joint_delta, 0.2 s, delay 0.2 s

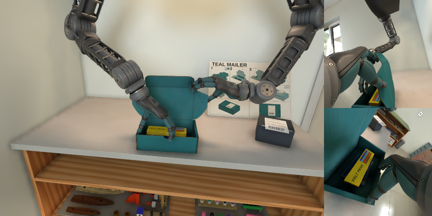R joints -18 37 -46 112 -145 47 133, 173 -83 71, 1 -8 -100, 6 100 -8, 96, tips 15 -11 123, 21 104 124, 4 105 126, -13 105 122. L joints -40 43 -33 103 139 -55 -124, 51 64 184, -17 -83 -54, -37 56 -74, 74, tips 16 -5 126, 21 -93 126, 4 -95 125, -12 -94 122. Torso joints 601. Base. Camera 738 14 387, -92 -12 -36, -14 99 2

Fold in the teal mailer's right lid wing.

R502506497488526478480489t501511503i500500500m501500500r500500500 L587482467460453406441450t501470495i500521500m500513500r500503500 B500500500
